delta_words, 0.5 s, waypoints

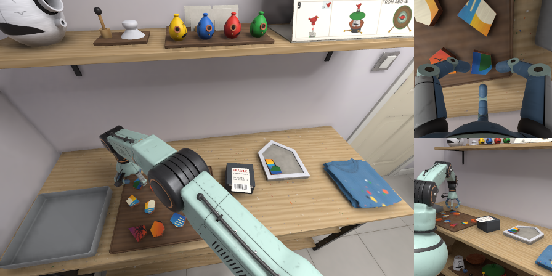R -311 672 413, 0 100 -1, -83 0 56, 51, tips 0 -33 134, 29 17 134, -29 17 134. Base. Head -8 45. Camera 717, 0 71 71, 100 0 0

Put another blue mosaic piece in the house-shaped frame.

R right 1 down 35 away 1 tipaway 0 open 1t500500500i500500501m500500500
